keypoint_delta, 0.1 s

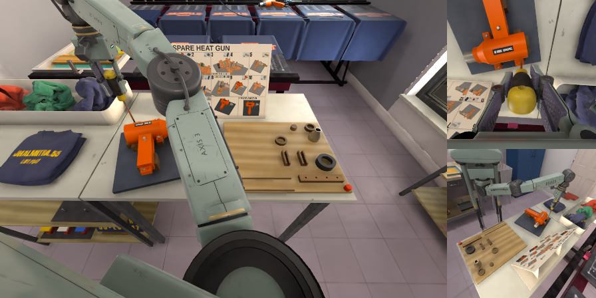R -349 308 517, 0 100 -6, -100 0 -6, 30. Base. Head 20 50. Camera 536, 0 77 64, 100 0 0

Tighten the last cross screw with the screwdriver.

R500493502491499495507499496 B500500500
